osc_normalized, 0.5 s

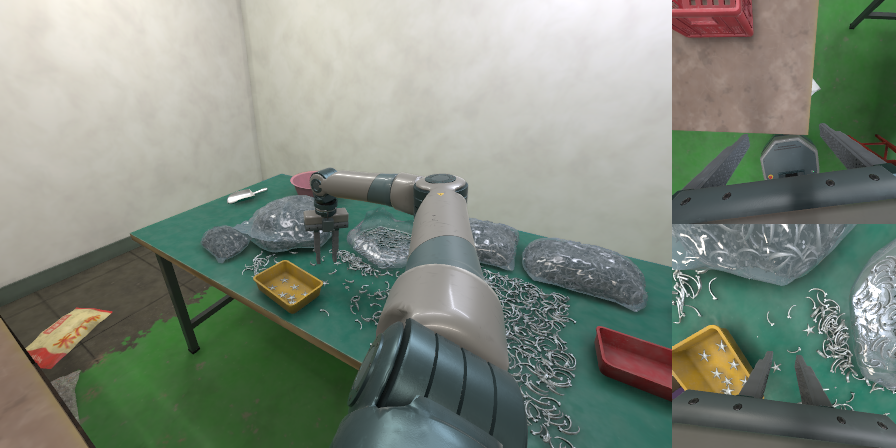R 417 -791 65, 0 1 -100, -83 -56 0, 41. L 616 -32 281, 0 0 -100, 0 -100 0, 128. Camera 90 -87 609, 34 -81 -47, -92 -39 0

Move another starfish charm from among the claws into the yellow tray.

[-0.085, -0.228, -0.177, 0.002, -0.004, -0.098, 0.36, 0.000, 0.000, 0.000, 0.000, 0.000, 0.000, -1.00]
